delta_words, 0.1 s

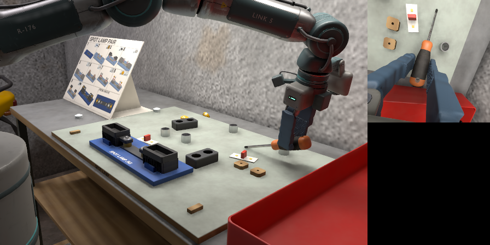R 265 282 762, -5 97 23, 77 -11 62, 32. Base. Camera 362, 0 30 95, 100 0 0

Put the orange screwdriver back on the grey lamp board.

R right 8 down 27 near 4 tipnear 2 tipright 2 close 5 B500500500
